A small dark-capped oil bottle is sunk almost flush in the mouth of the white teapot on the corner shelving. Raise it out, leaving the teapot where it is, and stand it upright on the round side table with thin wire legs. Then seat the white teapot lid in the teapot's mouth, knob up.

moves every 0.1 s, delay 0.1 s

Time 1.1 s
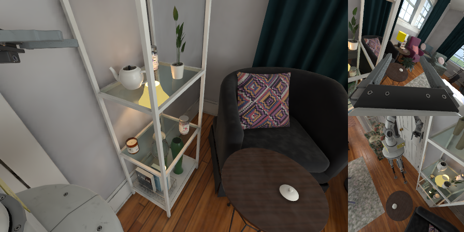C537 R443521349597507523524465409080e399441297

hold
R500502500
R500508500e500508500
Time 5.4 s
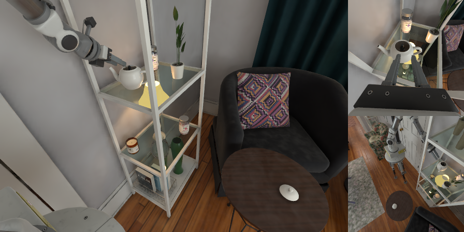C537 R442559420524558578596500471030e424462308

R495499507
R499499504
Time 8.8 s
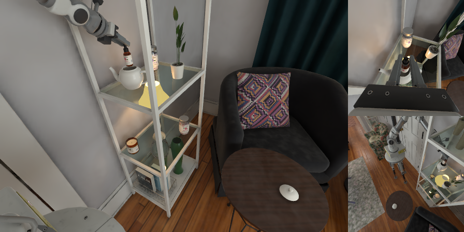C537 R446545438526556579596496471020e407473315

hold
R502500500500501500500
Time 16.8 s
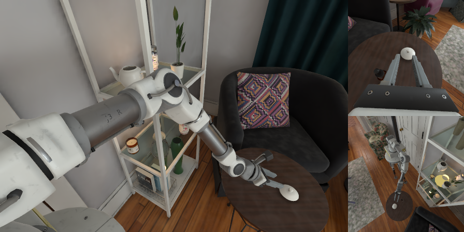C537 R594653344581557510512500401034e490549338

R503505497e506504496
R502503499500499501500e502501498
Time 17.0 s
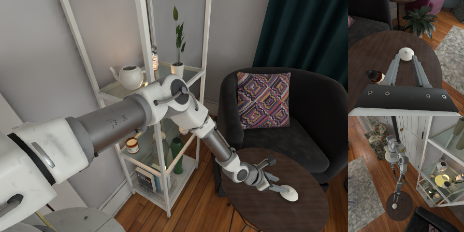C537 R595656342581557511513500401034e493550336

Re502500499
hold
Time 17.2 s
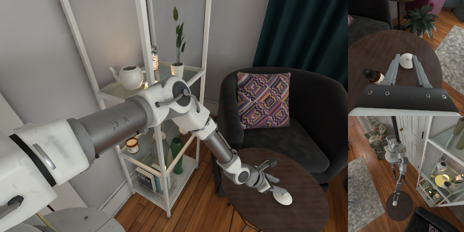C537 R596656342581558511514500401034e493551336

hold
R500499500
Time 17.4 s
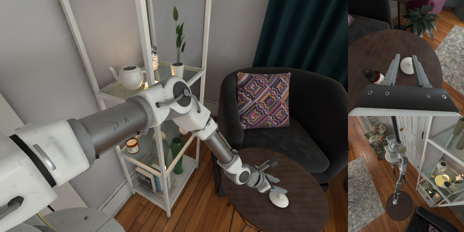C537 R596656342581558511514500401034e494551336

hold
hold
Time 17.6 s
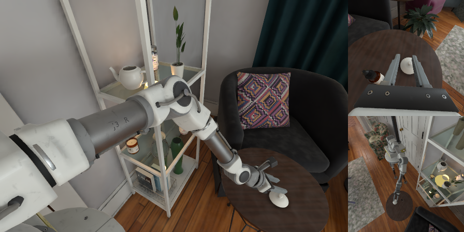C537 R596656342581558511514500401034e494551336

hold
R500507495
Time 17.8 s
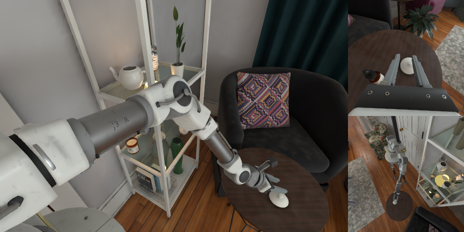C537 R596656342581558511514500401034e494550336

R500515490500500499500
R503519490
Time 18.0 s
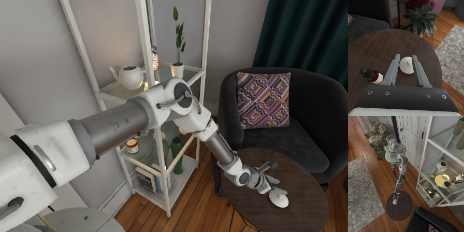C537 R596658340581558511514500401034e494551335

R506519493
R508515496
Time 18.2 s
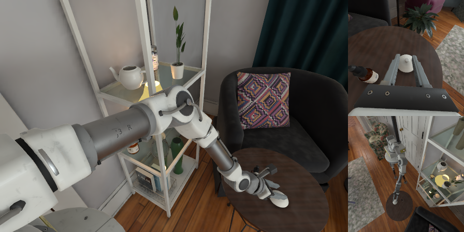C537 R597662338581557511514500401034e495555334

R506511499
R504505501
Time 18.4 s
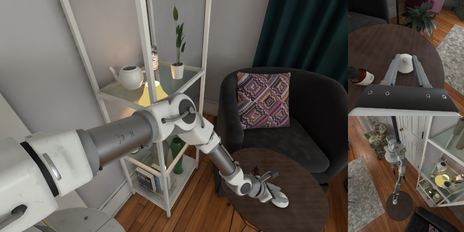C537 R598665338581557511514500401034e496559332

R501502500
hold
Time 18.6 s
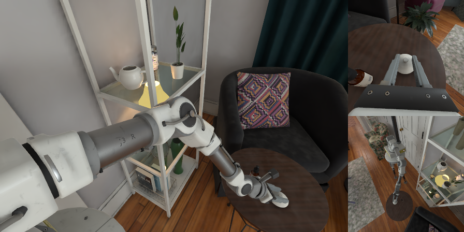C537 R599666338581557511514500401034e496561331

hold
R500500500500500500466
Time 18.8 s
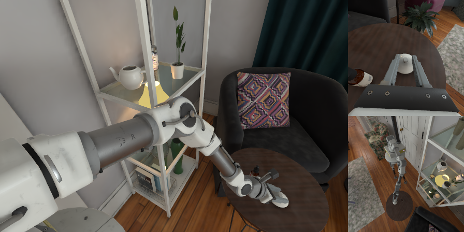C537 R599666338581557511514500401034e496561331

hold
hold
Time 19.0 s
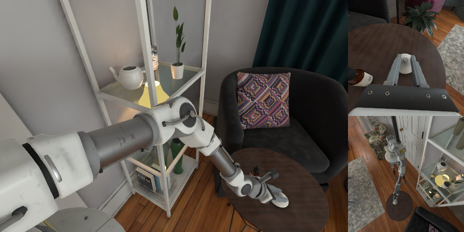C537 R599666338581557511514500401019e496561331

hold
hold
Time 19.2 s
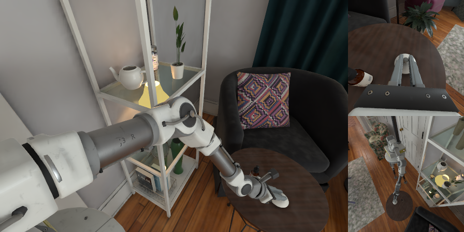C537 R599666338581557511514500401015e496561331

hold
R500494500
R500487500
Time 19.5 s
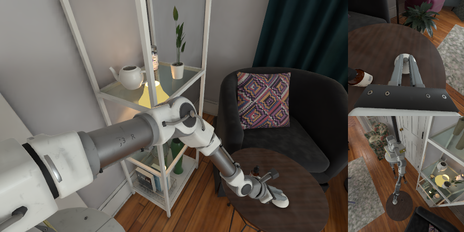C537 R599666338581557511514500401015e496561331

R498478501501502498500
R496475500501504497500
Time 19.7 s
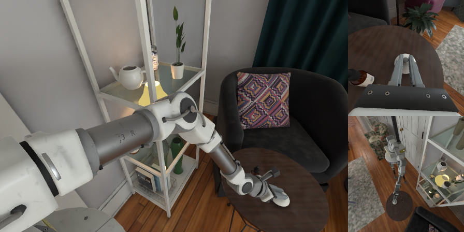C537 R599663338581557511514500401015e497558332

R494477500501504497500e485487513
R493484500500503498500
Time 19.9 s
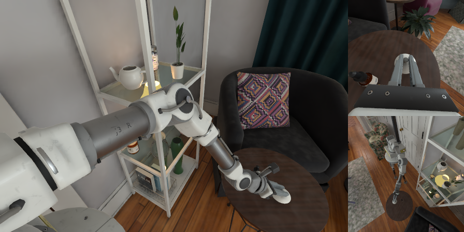C537 R597657338583555509510501401015e495554334

R495492501
hold
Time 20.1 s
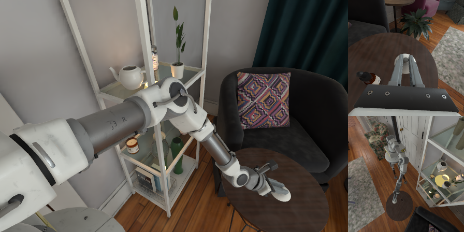C537 R596654338584554508509501400015e492552337

hold
R491491501501501498500
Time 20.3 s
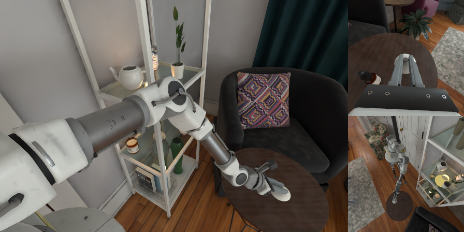C537 R596654338584554508509501400015e491552337

R479481502502501497500
R467475504501500497500
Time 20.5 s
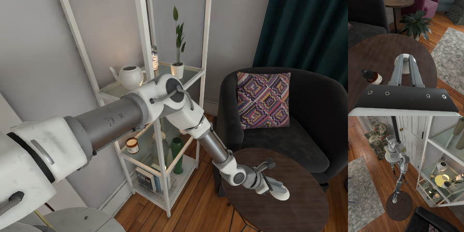C537 R593651338585552508508501400015e490550338

R458475505501499498500
R451476507500497498500
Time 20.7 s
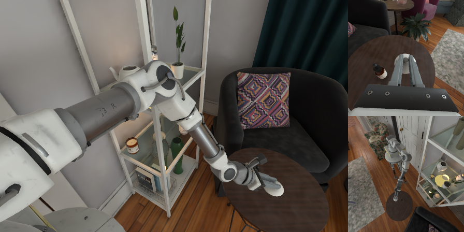C537 R585646340586551508509502400015e485545342

R449478507500496499500e462473514
R448480508500495500500
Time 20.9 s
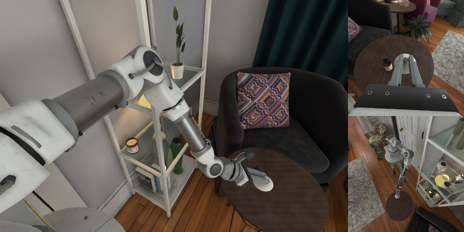C537 R574641342586550511511502401015e478538345

R447481508500494500500
R447481508500493500500
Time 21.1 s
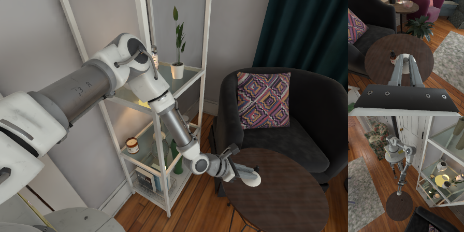C537 R563636344586550514515502401015e470532348

R446481509499493501500e461475504
R447481509499493501500
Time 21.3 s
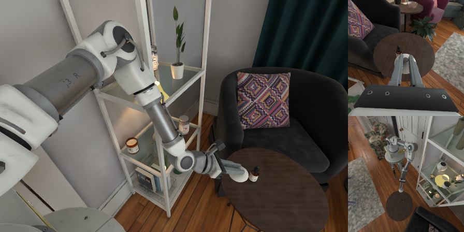C537 R551632346584550519521502402015e463526349

R448481509499492501500
R448481509499491501500
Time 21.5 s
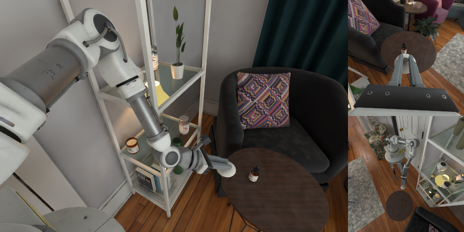C537 R540628348583551523526502403015e455521350

R447480510499491501500e463472493
R447479511499490502500e464471489
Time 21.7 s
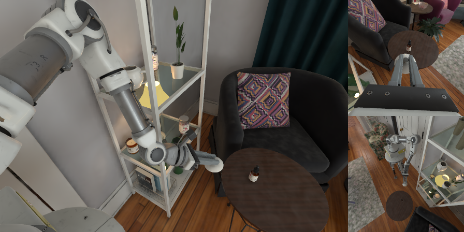C537 R529624351581552528533501405015e447515350

R448478510499490502500e466469486
R449477510499489502500e468468483
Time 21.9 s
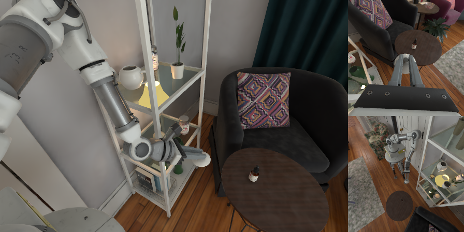C537 R517619354577553534540501408015e439508348

R448477511498489502500e469467480
R450476511498489502500e472466476
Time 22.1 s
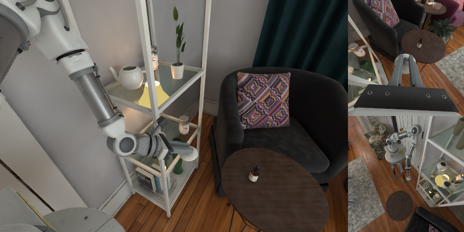C537 R506614356573555540547501412015e432501344

R449475512498488502500e475464472
R450474512498487502500e478464468
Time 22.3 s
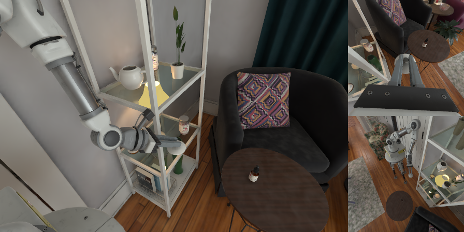C537 R495609359569557545554500416015e425494340

R451472514499487502500e482463465
R452471515499487502500e487464463
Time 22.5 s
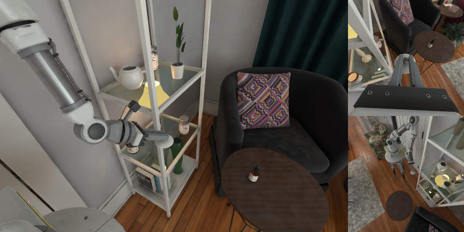C537 R484603362563559551562500422015e420486333

R454470517498487502500e491465461
R456468520498487501500e496467460
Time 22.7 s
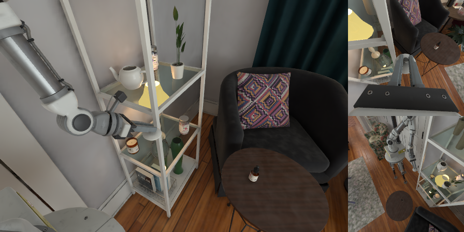C537 R474596366557560556570501428015e417478325

R459466523499487501500e500471461
R463464528500487500500
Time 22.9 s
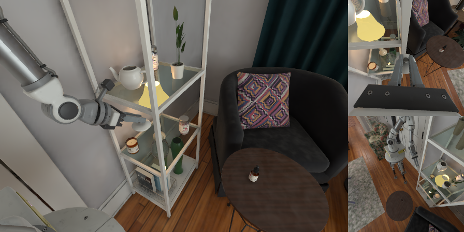C537 R465589371551561560576500435015e415470316

R467463532501487500500
R472463536501488500500
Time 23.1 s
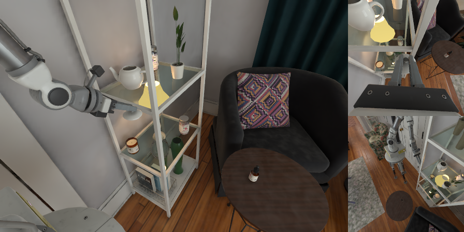C537 R458581378545561565582500443015e415465308

R476464538502489499500
R478465541502489499500
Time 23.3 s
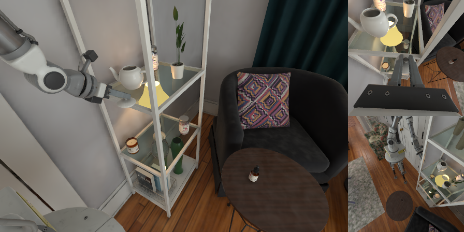C537 R452574386539561569587501450015e417461303

R482466544502489499500
R483469546502490499500e500501501
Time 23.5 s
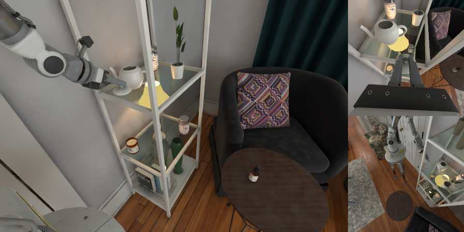C537 R448566395534559573591500457015e419459300

R483473548502490499500e497505507
R484480544502491499500
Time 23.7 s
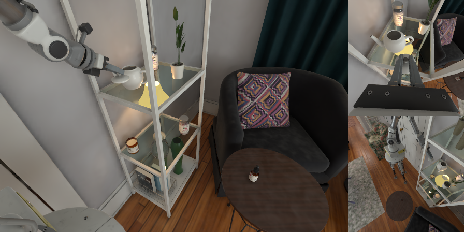C537 R445560406529558576593500464015e419459300

R487485538502493499500
R490491527501495500500
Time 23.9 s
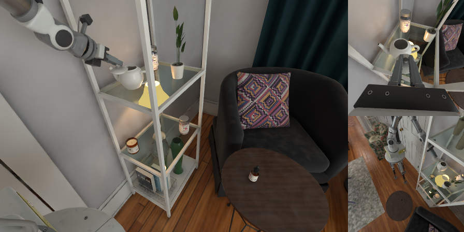C537 R442556415525557578595500470015e418461302

R493495516500497500500
R497498508500498500500
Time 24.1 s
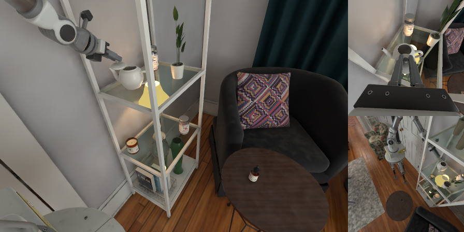C537 R441554420522557579596500473015e418462305

hold
R500500501
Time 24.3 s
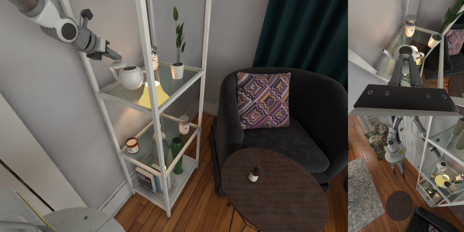C537 R440554422521557579597499475015e418463306

hold
hold
hold
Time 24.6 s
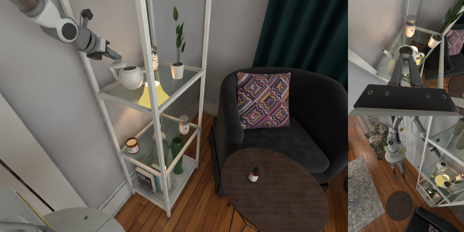C537 R440554422521557579597499475015e418463306

hold
R503502511
R506505523
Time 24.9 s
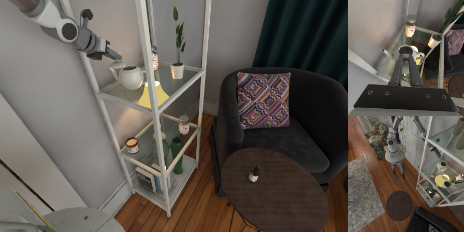C537 R440554422521557579597499475015e418463306

R508507533500500501500
R508508536
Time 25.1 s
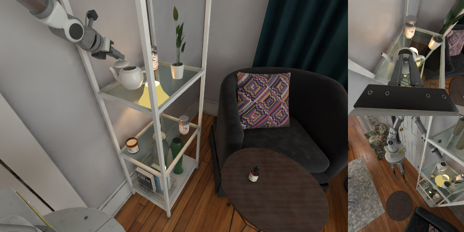C537 R442555428521557579597499474015e419465310

R508512531
R505517522
